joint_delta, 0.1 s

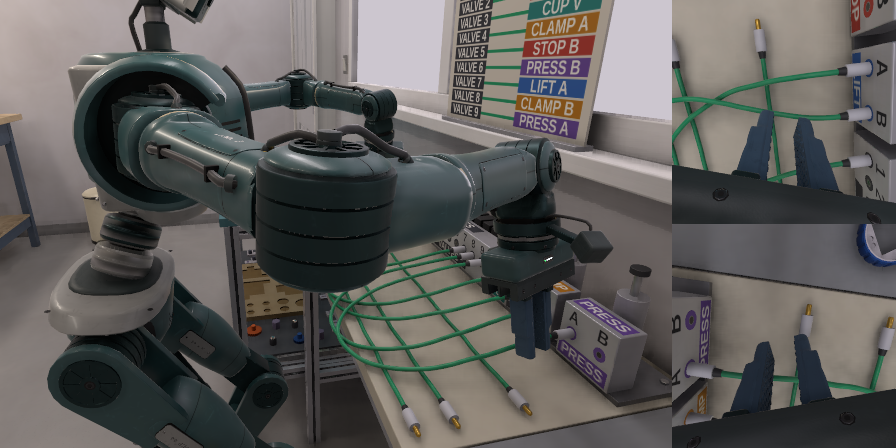R joints 85 67 -89 102 -105 90 -75, 463 -390 874, 9 -20 -98, -93 -36 -1, 20. L joints 95 41 -96 107 84 -94 137, 454 190 901, 8 19 -98, 94 -33 1, 20. Torso joints 331. Base. Camera 140 -765 1184, 20 92 -34, 98 -22 0

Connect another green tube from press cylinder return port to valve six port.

R490509502500502508577500 L483559493513486501548500 B500500500
